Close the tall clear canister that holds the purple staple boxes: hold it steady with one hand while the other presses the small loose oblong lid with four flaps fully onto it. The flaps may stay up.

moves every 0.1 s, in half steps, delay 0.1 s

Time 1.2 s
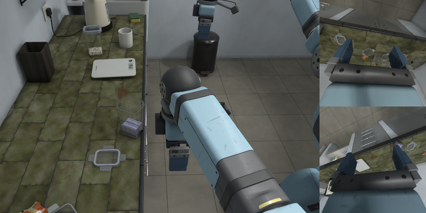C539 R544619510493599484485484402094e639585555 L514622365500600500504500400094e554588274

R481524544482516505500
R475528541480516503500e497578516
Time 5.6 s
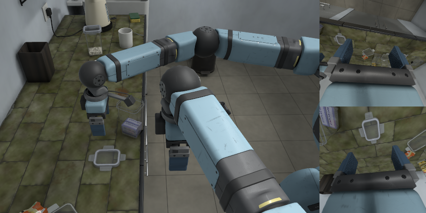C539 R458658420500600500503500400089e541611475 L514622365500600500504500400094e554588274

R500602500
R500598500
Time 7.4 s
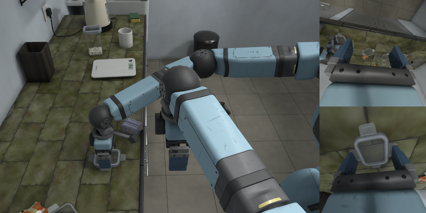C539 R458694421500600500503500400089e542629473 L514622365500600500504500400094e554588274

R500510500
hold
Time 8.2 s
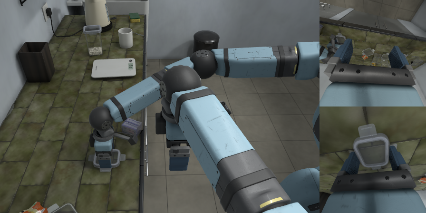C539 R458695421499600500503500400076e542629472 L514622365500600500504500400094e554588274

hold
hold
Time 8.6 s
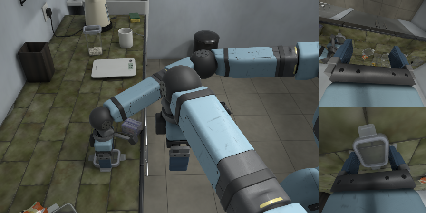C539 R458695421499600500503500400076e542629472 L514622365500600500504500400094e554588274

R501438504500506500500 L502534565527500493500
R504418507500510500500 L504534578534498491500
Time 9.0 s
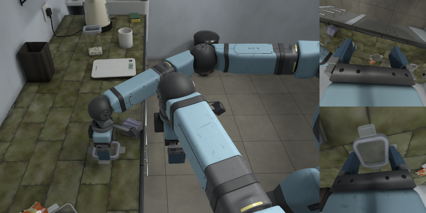C539 R459680422500600500498500400076e542621478 L514630381506597523505523403094e550600280

R515410527501522498500e508454538 L508526579536494492500
R519412535499522498500e514458546 L508520579536492490500
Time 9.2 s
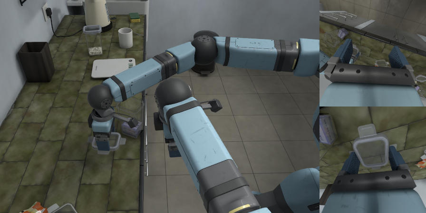C539 R460673424499600500492500400076e543618480 L515632388508594533507532406094e549603281

R523418542498520499500e518458553 L508518578536492490500
R527424550500520500500 L509514576536492490500
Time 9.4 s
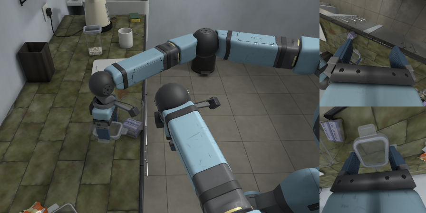C539 R463660429500600500481500402076e545611488 L516635399511587549513547413094e547613285

R531432557500520500500 L508510571535490487500
R535440565500520500500 L505506568535488487500e497548524
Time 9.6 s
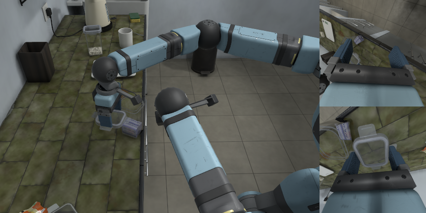C539 R466652435499600500474500404076e548607495 L517636407513579560517558421094e547619288

R540456570501522498500 L504504566533488487500
R540470570501520498500 L504502564533488487500
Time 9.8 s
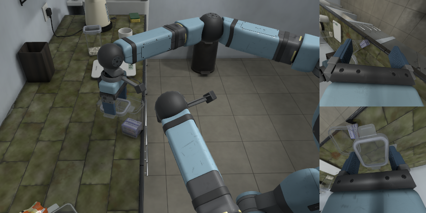C539 R469647440499600500468500405076e550605499 L517637413514572568523565427094e547622289

R534488562501516498500 L503502559533486487500
R525500549500512500500 L501498554531484486500
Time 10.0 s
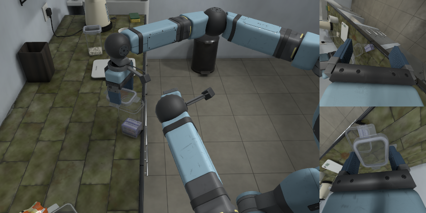C539 R474643450500600500459500409076e556604510 L518637422513559579531573440094e547630294

R516508530 L497496551529484486500
R508512515 L496496549530482484500
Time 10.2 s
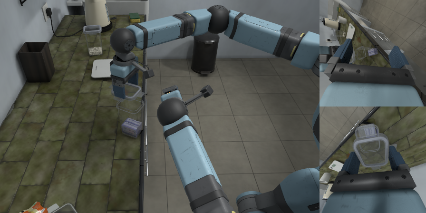C539 R477644455500600500456500410076e558605514 L518637428511549586539578451094e547635297

R503510505 L495498546530482484500
L494498542530482484500
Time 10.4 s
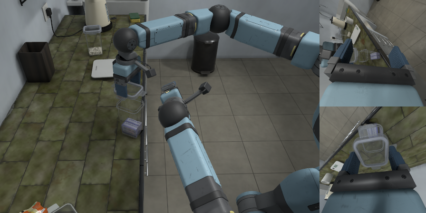C539 R477645456500600500456500410076e559605514 L518636432509541591545580460094e548638298

L493496539528480483500
R500500500 L490498535527480485500
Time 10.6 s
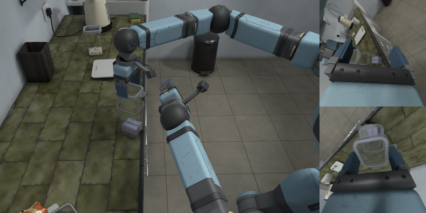C539 R477645456500600500456500410076e559605514 L517636437505530595552580472094e549643301

L488500532525480485500
L485502529526478483500
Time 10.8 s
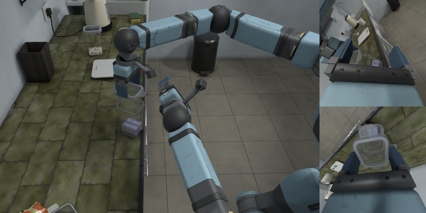C539 R477645456500600500456500410076e559605514 L515636442497517598560579488094e550649305

L484502525526478483500
L483506522524478482500e495490509
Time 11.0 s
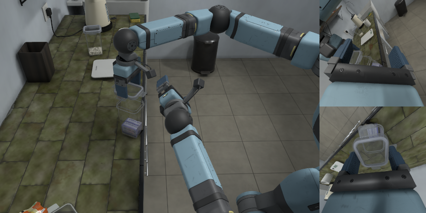C539 R477646456500600500456500410076e559605514 L514636445490508599566575501094e551652307

L486506519519480485500
L490506514515484486500e468390497
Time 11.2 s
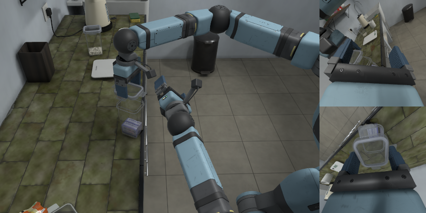C539 R477646456500600500456500410076e559606514 L512637447482500598571569513094e549646307

L487506509514486487500e472386502
Re500494500 L479512506515480486500e484424518
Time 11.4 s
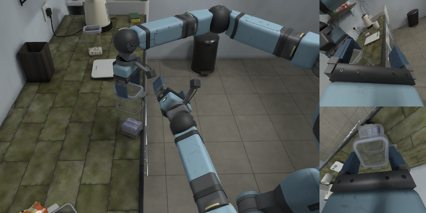C539 R477645456500600500456500410076e559606514 L511637449476496597573565521094e546633307

L479516508518478482500e493460525
L477522506518474480500e498490527
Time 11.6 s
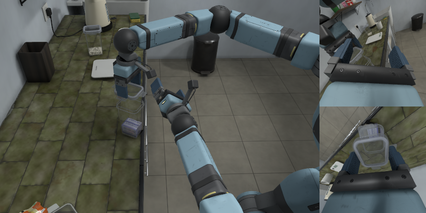C539 R477645456500600500456500410076e559605514 L509639450468491595575559530094e545629310

L479526506518474480500e502512530
L478528504516474480500
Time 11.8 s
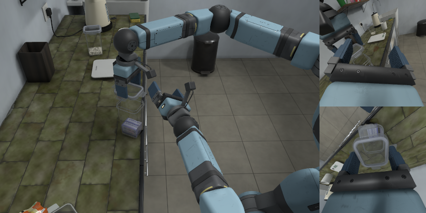C539 R477646456500600500456500410076e559605514 L507641450461488591576552539094e545629311

L481532501516474480500
L482536499516472480500
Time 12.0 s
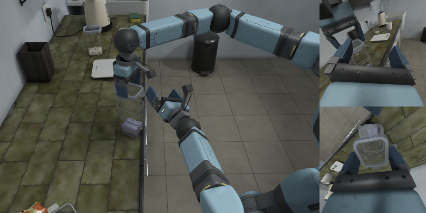C539 R477645456500600500456500410076e559605514 L504645450449486585575541552094e546633315

L484540497515472477500
L485544495513474477500
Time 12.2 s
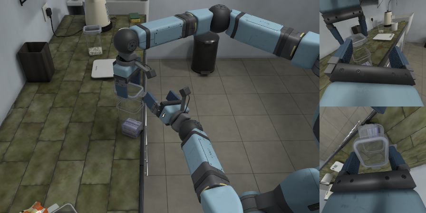C539 R477646456500600500456500410076e559605514 L502649450439485578571532562094e547638318

L486548492513472479500
L490552491513472479500
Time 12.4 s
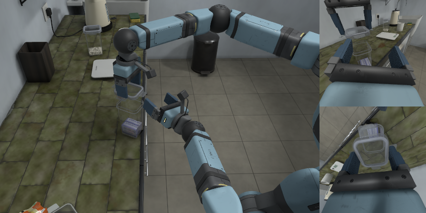C539 R477645456500600500456500410076e559605514 L500653450432487572568524569094e548640319

L490556491511472478500
L493558489511472478500
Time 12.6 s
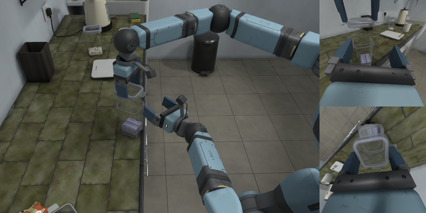C539 R477645456500600500456500410076e559605514 L499660448422490562560513579094e551648323

L497558489508474479500
L497548489505478483500
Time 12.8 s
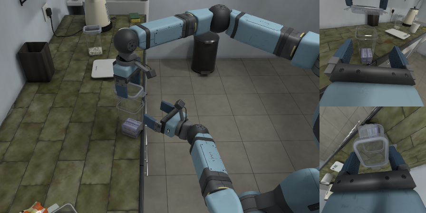C539 R477645456500600500456500410076e559605514 L498667447415495553553506585094e553654326

L500532494503486488500
L501516498502492494500
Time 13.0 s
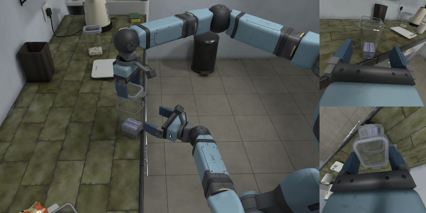C539 R477646456500600500456500410076e559605514 L498671446411499546546501589094e554656327

hold
L500500500
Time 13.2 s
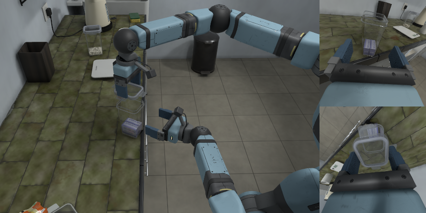C539 R477645456500600500456500410076e559605514 L498673446410500544544500590094e555657328

hold
hold
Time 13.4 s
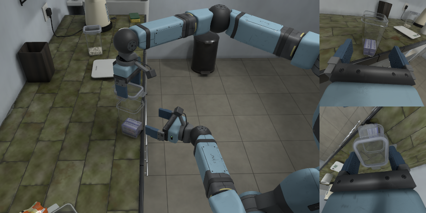C539 R477645456500600500456500410076e559605514 L498673446410500544544500590094e555657328

L491512503e500498506
L479522508e502500515
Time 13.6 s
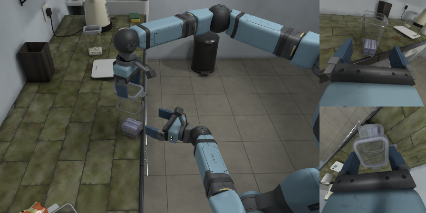C539 R477645456500600500456500410076e559605514 L498673446410500544544500590094e555657328

L464522516500502500500e505500526
L454520522e508498536
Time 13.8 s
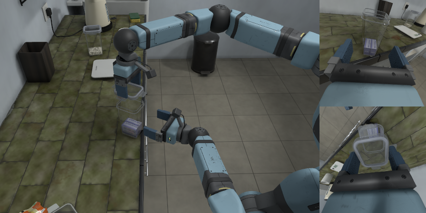C539 R477646456500600500456500410076e559605514 L495676447410500544544500590094e555657331

R498508501 L449512525e508492544
R494518500 L448506526
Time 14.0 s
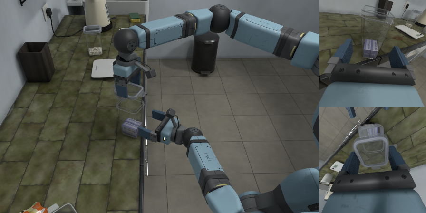C539 R477646456500600500456500410076e559605514 L489678450411500545545500589094e556656336

R494528500500502500500 L453502524
R498532499 L463500518
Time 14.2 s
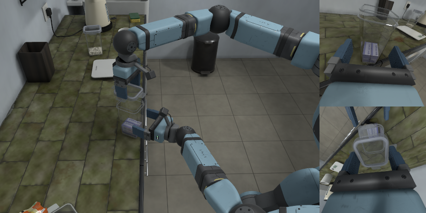C539 R477648456500600500456500410076e558607514 L483678453411500545545500589094e557655341

R500524500 L476498512
R500514500 L486500506
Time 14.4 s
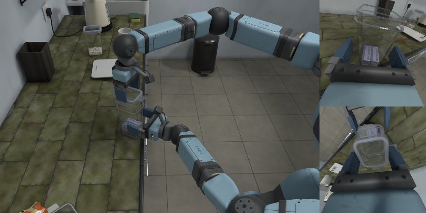C539 R476652456500600500455500411076e558608514 L480678455411500545545500589094e558654344

R500508500 L493500502
hold
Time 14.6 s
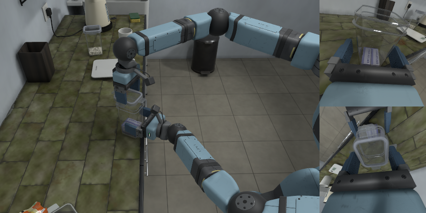C539 R476653456500600500455500411076e558608514 L478678455411500545545500589094e558654345

hold
L500500500500500500466
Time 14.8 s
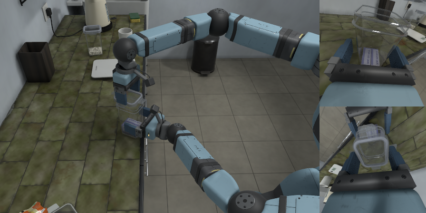C539 R476653456500600500455500411076e558608514 L478678455411500545545500589094e558654345

hold
hold
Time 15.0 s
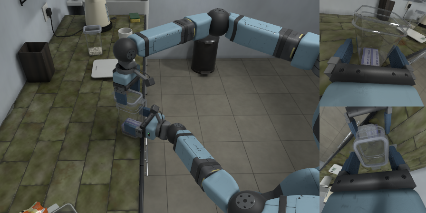C539 R476653456500600500455500411076e558608514 L478678455411500545545500589088e558654345

hold
hold
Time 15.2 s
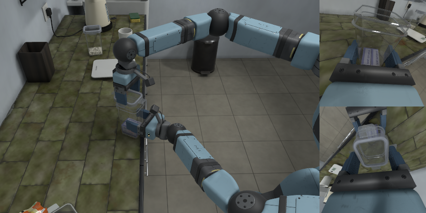C539 R476653456500600500455500411076e558608514 L478678455411500545545500589066e558654345

hold
hold
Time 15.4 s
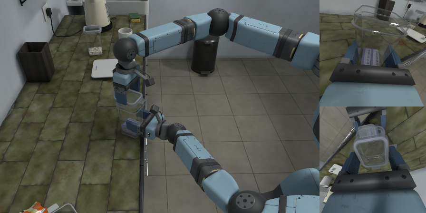C539 R476653456500600500455500411076e558608514 L478678455411500545545500589066e558654345

L500500500500500500490
hold
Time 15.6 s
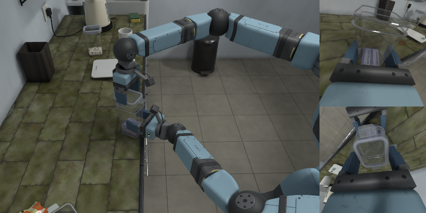C539 R476653456500600500455500411076e558608514 L478678455411500545545500589066e558654345

hold
hold
